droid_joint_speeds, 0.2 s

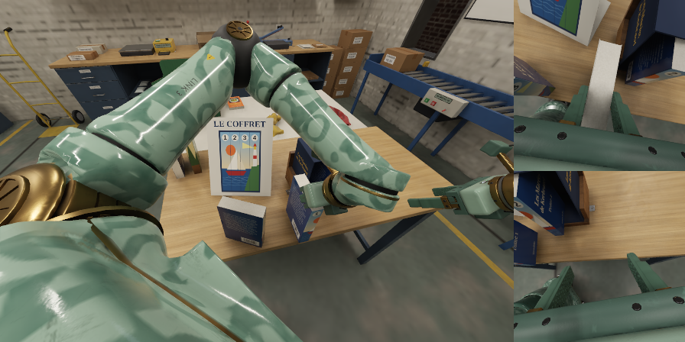R joints 88 36 -87 85 -104 65 -34, 582 -100 221, 27 50 -82, 88 -47 1, 80. L joints 111 16 -115 117 -135 113 116, 407 123 205, 30 41 -86, 81 -59 0, 34. Torso joints 404. Base. Head 41 46. Camera 107 53 582, 53 46 -72, 65 -76 0

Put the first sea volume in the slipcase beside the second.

[0.00, 0.01, 0.00, 0.00, 0.00, 0.00, -0.01, 0.27, 0.02, 0.31, -0.10, 0.14, -0.08, -0.12, -0.08, 1.00, 0.000, 0.000, 0.000, 0.00, 0.00, 0.00]
